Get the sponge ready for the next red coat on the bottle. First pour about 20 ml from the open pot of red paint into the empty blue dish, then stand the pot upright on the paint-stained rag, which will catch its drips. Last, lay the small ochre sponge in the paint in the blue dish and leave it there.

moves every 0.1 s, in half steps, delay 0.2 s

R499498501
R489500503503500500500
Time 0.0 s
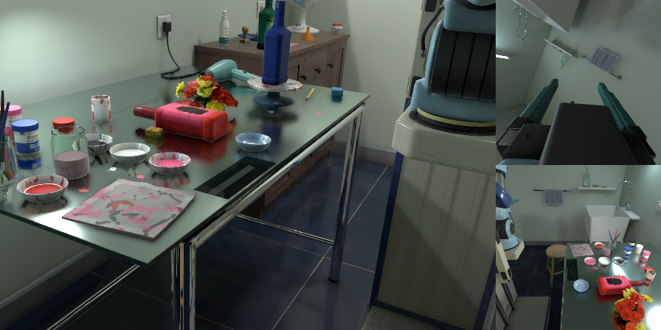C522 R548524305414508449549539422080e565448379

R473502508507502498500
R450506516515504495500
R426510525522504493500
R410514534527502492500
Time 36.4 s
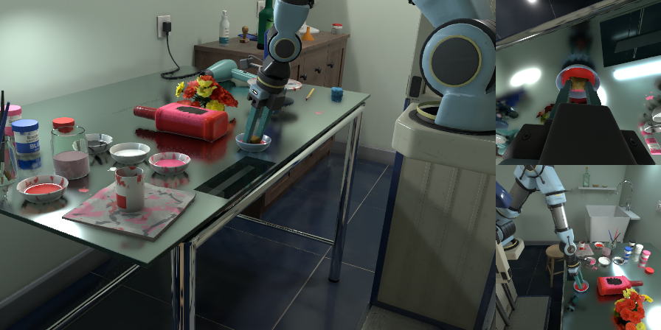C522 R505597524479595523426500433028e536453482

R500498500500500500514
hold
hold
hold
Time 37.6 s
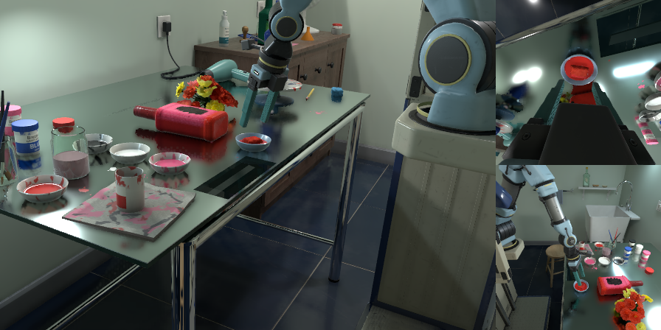C522 R505584524479595523425500433060e552444481

R504456496e520480467
R501478499
R500492500
hold
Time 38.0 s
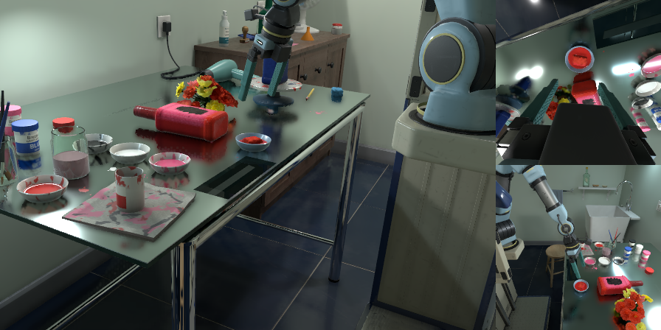C522 R506569523479595523425500433080e561437473

hold
hold
hold
hold
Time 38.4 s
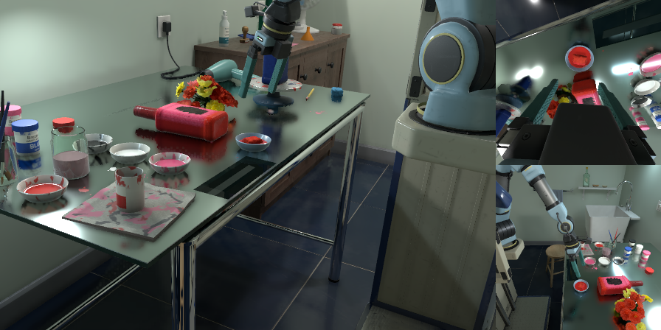C522 R506568523479595523425500433080e562437472

hold
hold
hold
hold
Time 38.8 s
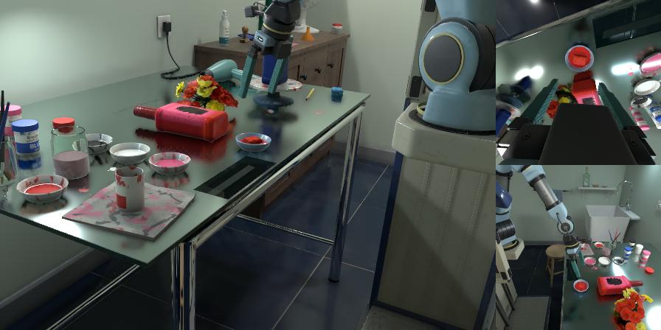C522 R506569523479595523426500433080e562437472

hold
hold
hold
hold
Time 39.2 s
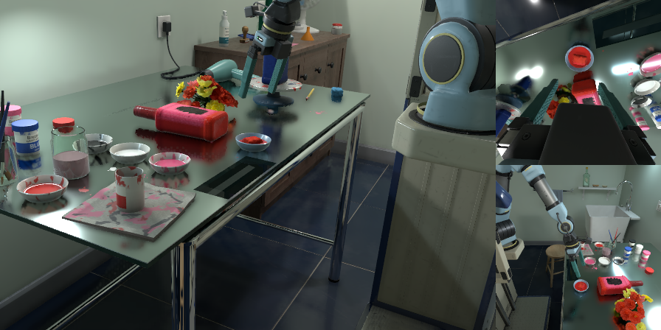C522 R506569523479595523426500433080e562437472

hold
hold
hold
hold
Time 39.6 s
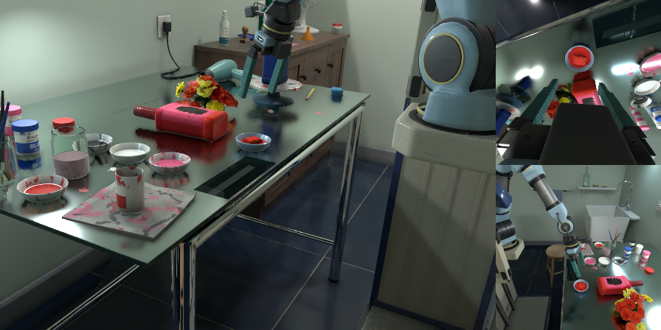C522 R506569523479595523426500433080e562437472

done
